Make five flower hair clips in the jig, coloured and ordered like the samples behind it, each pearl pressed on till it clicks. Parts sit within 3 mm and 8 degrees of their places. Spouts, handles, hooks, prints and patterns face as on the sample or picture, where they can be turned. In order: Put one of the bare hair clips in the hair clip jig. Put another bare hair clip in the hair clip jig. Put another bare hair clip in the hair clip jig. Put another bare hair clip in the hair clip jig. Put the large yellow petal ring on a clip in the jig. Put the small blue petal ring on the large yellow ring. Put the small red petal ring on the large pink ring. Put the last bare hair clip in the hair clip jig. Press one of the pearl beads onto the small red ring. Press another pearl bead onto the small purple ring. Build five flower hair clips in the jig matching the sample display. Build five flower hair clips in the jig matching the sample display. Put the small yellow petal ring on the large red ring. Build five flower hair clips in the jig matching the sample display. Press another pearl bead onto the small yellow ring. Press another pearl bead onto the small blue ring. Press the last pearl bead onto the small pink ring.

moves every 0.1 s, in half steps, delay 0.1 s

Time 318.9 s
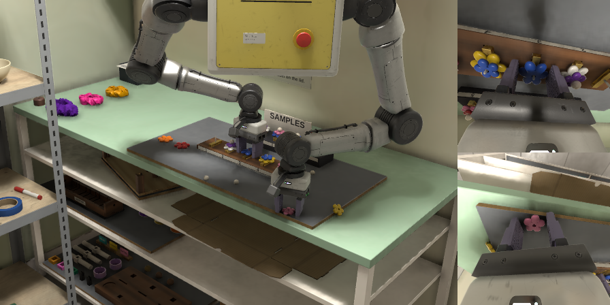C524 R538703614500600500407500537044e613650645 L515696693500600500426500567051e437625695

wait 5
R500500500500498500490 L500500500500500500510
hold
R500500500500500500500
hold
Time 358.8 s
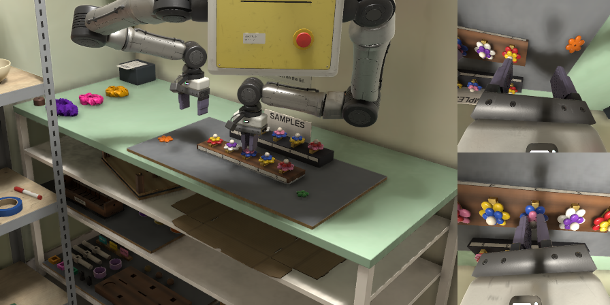C524 R515691692500600500411500546014e593646669 L471670718500600500426500567069e399596689

R500516500
R502520499
R502524496
R504528495
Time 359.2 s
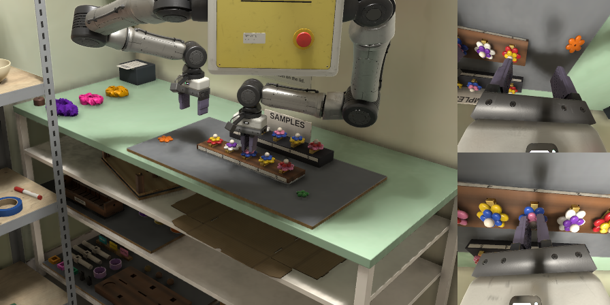C524 R514692693500600500411500545014e593646669 L471670719500600500426500567069e400596689

R506532494
hold
R504528495
R504520495
R502512496e502498503
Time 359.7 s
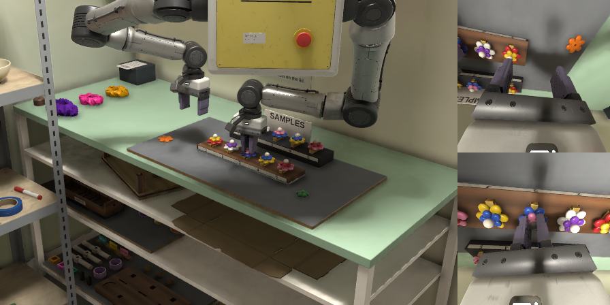C524 R514692693500600500411500545014e593647669 L471670719500600500426500567069e400597689

R502504496
R502498499
R502494499
R500492500
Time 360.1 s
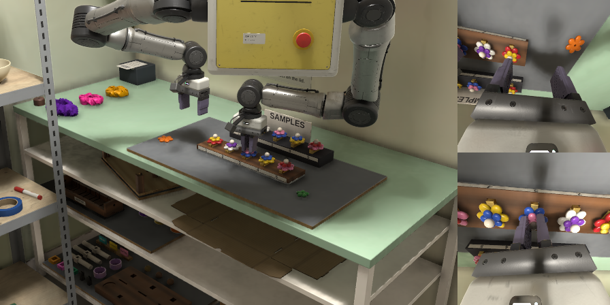C524 R515692693500600500411500545014e593646670 L471670718500600500426500567069e399597689

hold
hold
hold
hold
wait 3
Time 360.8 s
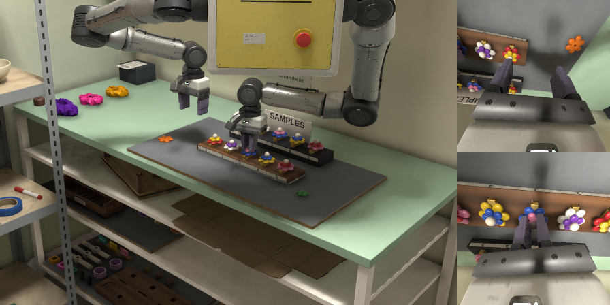C524 R515691693500600500411500546014e593646670 L471670718500600500426500567069e399596689

R500502500
R500506500
hold
R502502499500500500511
hold
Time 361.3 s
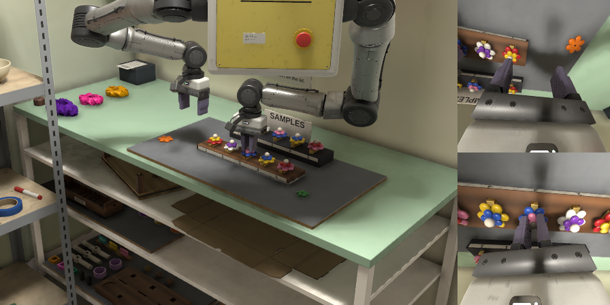C524 R515692693500600500411500545014e593646670 L471670718500600500426500567069e399596689

hold
hold
hold
hold
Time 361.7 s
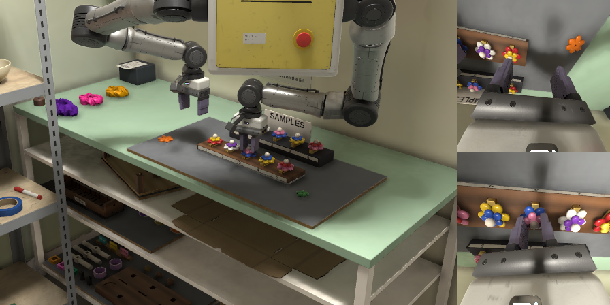C524 R515692692500600500411500546025e593646669 L471670718500600500426500567069e399596689

R499500498
R499490494
R497474488
R492454476
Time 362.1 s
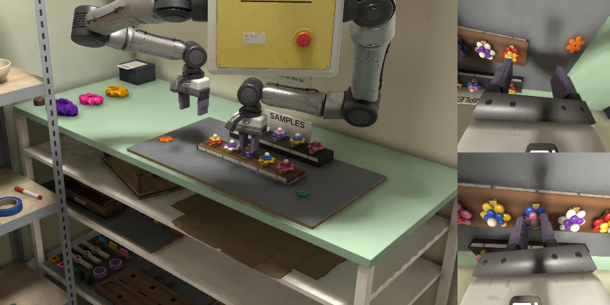C524 R514689691500600500411500546025e593646669 L471670718500600500426500567069e399596689

R491438463500500500540
R490428457500500500540e490500504
R489432460500500500540e485500507
R492450472500500500540e486498508
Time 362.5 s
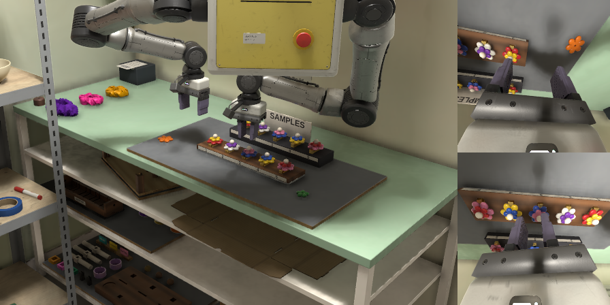C524 R512675683500600500411500546036e591646670 L471670718500600500426500567069e399597689

R496470482499500498534e494494513
R499486491e499490517
R498494497500500500500e502490518
R499498498e503490517
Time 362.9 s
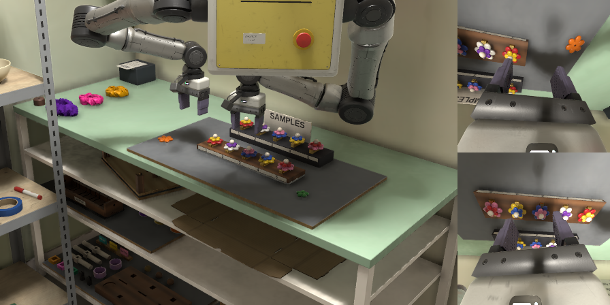C524 R512670680500600500411500546070e590645673 L471670718500600500426500567069e399597689

Re504490514
hold
hold
hold
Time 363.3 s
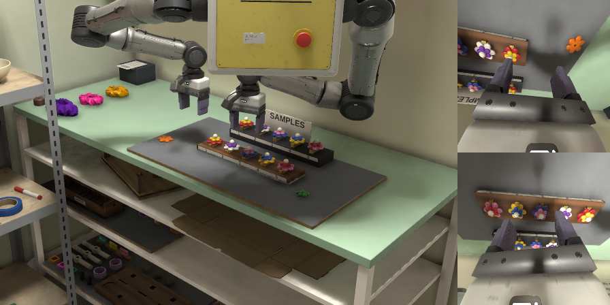C524 R512670680500600500411500546070e591643675 L471670718500600500426500567069e399596689

hold
hold
hold
hold
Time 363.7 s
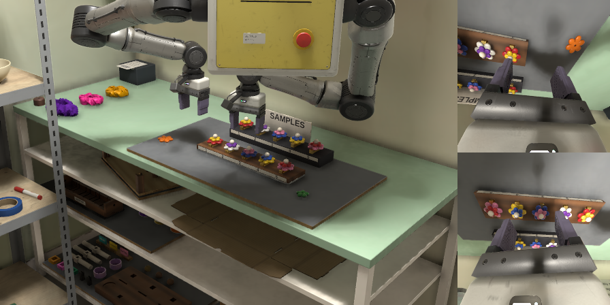C524 R512670680500600500411500546070e591643675 L471670718500600500426500567069e399596689

hold
hold
hold
hold
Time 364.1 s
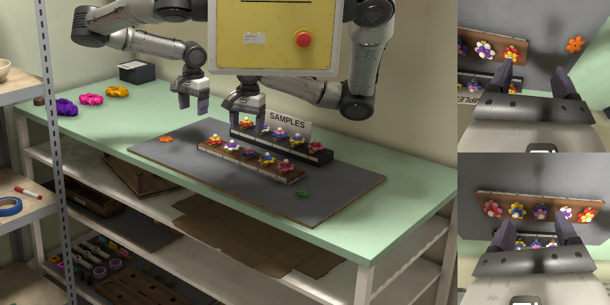C524 R512670680500600500411500546070e591643675 L471670718500600500426500567069e399596689

done
